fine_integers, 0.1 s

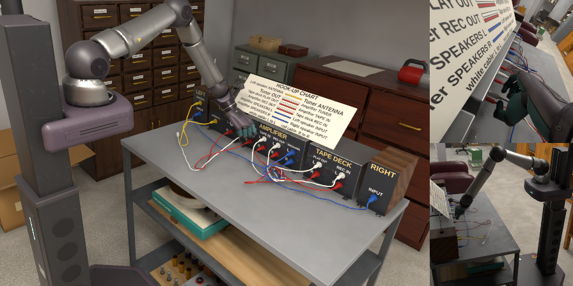R 665 -93 68, 29 0 -96, -1 -100 0, 9, tips 17 30 107, 18 65 108, 6 43 73, -10 41 65, -21 39 59. Base. Camera -349 -902 697, 64 62 -46, 72 -69 6
66505,-9267,6849,31078,-83,4563,939,1744,2959,10670,1757,6455,10765,640,4340,7325,-963,4068,6519,-2122,3947,5912,0,0,0

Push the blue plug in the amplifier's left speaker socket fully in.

66163,-9595,7989,31074,-77,4553,951,1751,2962,10626,1750,6457,10807,638,4360,7405,-966,4072,6634,-2095,3951,5861,-11,0,3
